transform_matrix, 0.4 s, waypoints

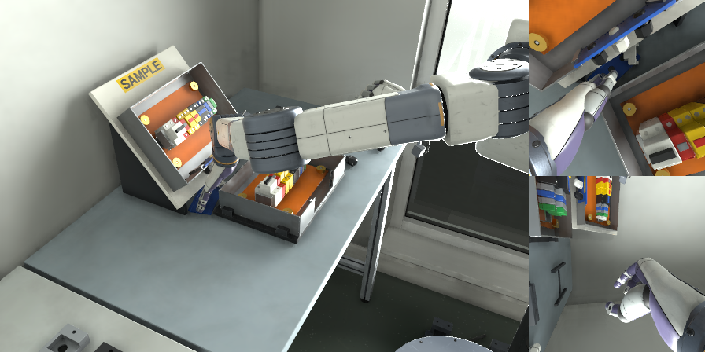R 498 -119 191, 83 -41 -37, 55 72 43, 17, tips 15 24 124, 15 69 126, 7 43 74, -10 41 66, -22 39 59. L 579 286 45, -43 -25 -87, -83 -28 49, 30, tips 56 -104 74, 27 -144 96, 5 -154 101, -18 -145 98, -39 -121 88. Base. Camera -140 972 837, 55 -60 -59, -73 -68 0
right matrix: -0.090 0.546 0.833 0.498 0.559 0.720 -0.411 -0.119 -0.824 0.428 -0.370 0.191; gripper: 0.017; thumb: 0.015 0.024 0.124; index: 0.015 0.069 0.126; middle: 0.007 0.043 0.074; ring: -0.010 0.041 0.066; little: -0.022 0.039 0.059
left matrix: 0.367 -0.826 -0.429 0.579 -0.926 -0.281 -0.251 0.286 0.087 0.489 -0.868 0.045; gripper: 0.030; thumb: 0.056 -0.104 0.074; index: 0.027 -0.144 0.096; middle: 0.005 -0.154 0.101; ring: -0.018 -0.145 0.098; little: -0.039 -0.121 0.088
base: 0.000 0.000 0.000

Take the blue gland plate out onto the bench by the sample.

right matrix: -0.090 0.546 0.833 0.498 0.559 0.720 -0.411 -0.119 -0.825 0.428 -0.370 0.191; middle: 0.007 0.043 0.073; little: -0.021 0.039 0.059
left matrix: 0.370 -0.820 -0.437 0.571 -0.925 -0.281 -0.257 0.299 0.087 0.499 -0.862 0.046; gripper: 0.029; index: 0.027 -0.143 0.097; middle: 0.004 -0.153 0.102; little: -0.040 -0.123 0.085
